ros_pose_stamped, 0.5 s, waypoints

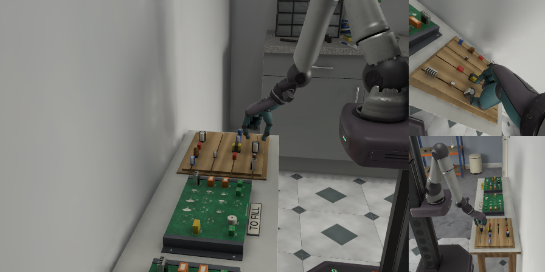R 391 -127 58, 3 0 -100, 100 -2 3, 21, tips 15 22 124, 15 72 125, 6 43 74, -10 41 66, -22 39 59. Base. Camera 347 1111 586, 15 -91 -39, -99 -17 -1
pose: {position: {x: 0.3907, y: -0.1275, z: 0.0579}, orientation: {x: 0.716, y: 0.698, z: 0.011, w: 0.012}}
gripper: {position: 0.0207}
thumb: {thumb_x: 0.0147, thumb_y: 0.0218, thumb_z: 0.1243}
index: {index_x: 0.0149, index_y: 0.0720, index_z: 0.1252}
middle: {middle_x: 0.0062, middle_y: 0.0431, middle_z: 0.0743}
ring: {ring_x: -0.0097, ring_y: 0.0406, ring_z: 0.0655}
little: {little_x: -0.0216, little_y: 0.0386, little_z: 0.0595}
base: {forward: 0.0000, left: 0.0000, turn_left: 0.000}

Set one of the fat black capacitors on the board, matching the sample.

pose: {position: {x: 0.3902, y: -0.1292, z: 0.0430}, orientation: {x: 0.710, y: 0.704, z: 0.010, w: 0.013}}
gripper: {position: 0.0205}
thumb: {thumb_x: 0.0149, thumb_y: 0.0222, thumb_z: 0.1243}
index: {index_x: 0.0148, index_y: 0.0717, index_z: 0.1251}
middle: {middle_x: 0.0061, middle_y: 0.0431, middle_z: 0.0744}
ring: {ring_x: -0.0098, ring_y: 0.0406, ring_z: 0.0656}
little: {little_x: -0.0213, little_y: 0.0386, little_z: 0.0590}
